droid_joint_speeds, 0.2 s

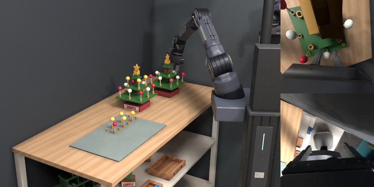R joints -24 9 5 104 -18 79 35, 358 -119 360, 0 0 -100, 0 -100 0, 110. L joints 5 46 -29 76 -9 50 113, 531 446 128, 0 17 -99, 75 65 11, 37. Torso joints 572. Base. Camera -2098 464 962, 93 7 -35, 8 -100 0

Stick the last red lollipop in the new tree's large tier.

[0.00, 0.00, 0.00, 0.00, 0.00, 0.00, 0.00, 0.00, -0.03, -0.05, -0.01, 0.02, -0.01, 0.03, 0.00, 0.66, 0.000, 0.000, 0.000, 0.00]
